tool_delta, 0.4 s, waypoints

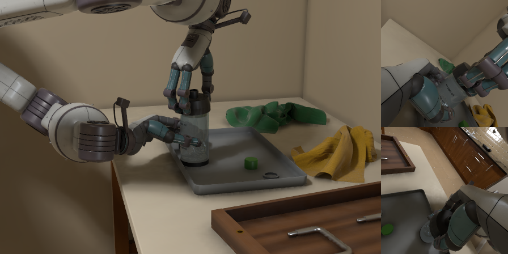R 8 339 1347, 6 99 8, -61 10 -78, 69, tips 21 11 153, 30 100 155, 5 101 154. L 1 428 1351, 97 24 9, 9 0 -100, 63, tips 22 -16 153, 30 -99 155, 6 -100 155. Camera 498, 0 29 96, 100 0 0

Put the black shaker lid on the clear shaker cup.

R500494506496500500485t502536494i499477496m501487497 L500500500500500500485t503464492i500522497m500512498
